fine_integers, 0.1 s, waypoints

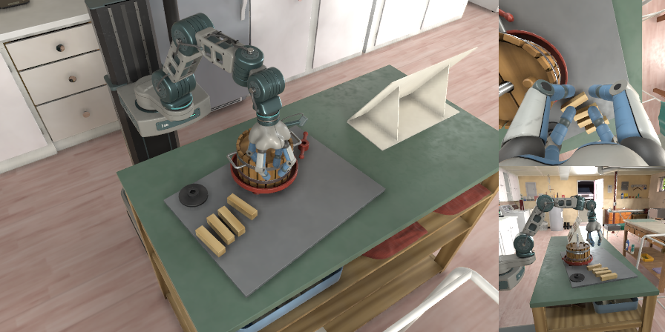R 688 121 1032, 16 -1 -99, 50 -86 9, 40, tips 0 -29 157, 29 0 157, 0 29 157, -29 0 158. Base. Camera 1322 -326 1832, -60 36 -71, 52 86 -1
68764,12076,103244,29774,8054,2298,3955,0,-2940,15727,2914,0,15713,0,2915,15722,-2944,0,15752,0,0,0

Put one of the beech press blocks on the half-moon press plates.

68677,7508,100257,30447,6594,1339,3965,0,-2946,15724,2923,0,15707,0,2927,15718,-2960,0,15748,21,0,-11
